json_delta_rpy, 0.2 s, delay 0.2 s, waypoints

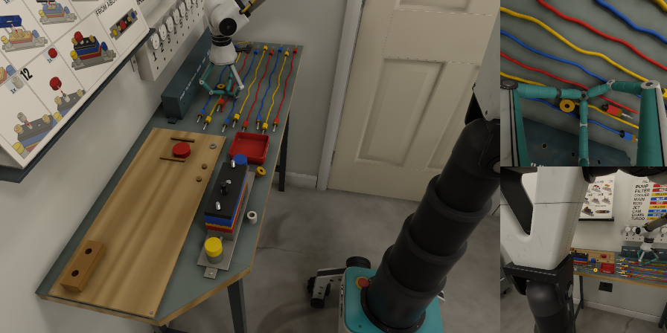R 614 -403 -28, 0 0 -100, 10 100 0, 13, tips 0 -12 166, 12 6 167, -12 7 166. Base. Camera 317 540 663, 16 -68 -72, -98 -21 -3

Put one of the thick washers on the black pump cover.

{"arm": {"position": {"x": -2.9, "y": 7.9, "z": 16.9}, "rotation": {"roll": -0.1, "pitch": -0.2, "yaw": 0.4}, "grip": 0.00, "thumb": {"thumb_x": 0.0, "thumb_y": 1.7, "thumb_z": -0.2}, "index": {"index_x": -4.3, "index_y": -2.1, "index_z": -1.8}, "middle": {"middle_x": 4.4, "middle_y": -2.0, "middle_z": -2.4}}, "base": {"forward": 0.0, "left": -0.1, "turn_left": 0.0}}
